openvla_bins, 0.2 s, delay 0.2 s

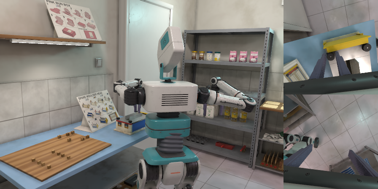R 552 149 1768, -3 98 19, 97 -2 23, 128. L -40 148 2007, -3 98 18, 74 14 -66, 32. Base. Camera 635, 3 -98 -19

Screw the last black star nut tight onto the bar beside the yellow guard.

128 128 128 128 128 128 255 128 125 127 128 128 128 64 128 128 128
